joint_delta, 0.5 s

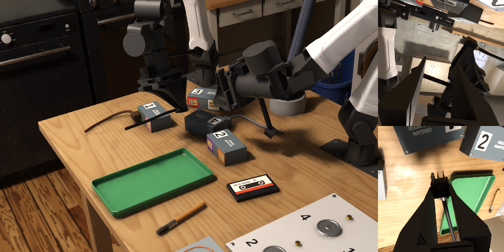R joints 33 14 95 58 75 21, 321 -59 104, 5 34 -94, -25 91 32, 24. L joints 34 -22 153 -19 42 -11, 250 27 124, 10 -96 -24, 99 13 -8, 42. Camera 938 919 682, -48 -73 -49, -81 58 -7

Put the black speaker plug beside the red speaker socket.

R502429563413397376490 L456479526433451565500
